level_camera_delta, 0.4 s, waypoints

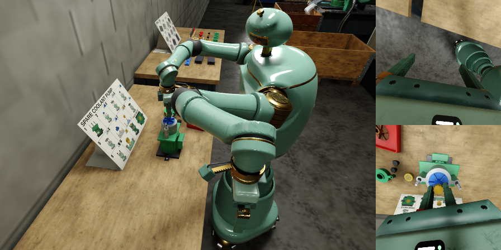R -80 615 858, 0 100 0, 17 0 -99, 24. L 127 493 307, 0 100 0, 10 0 99, 110. Base. Camera 853, 1 63 78, 100 -2 0

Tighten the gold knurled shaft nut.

R497500501499610501476 L499500501500500500500 B500500500
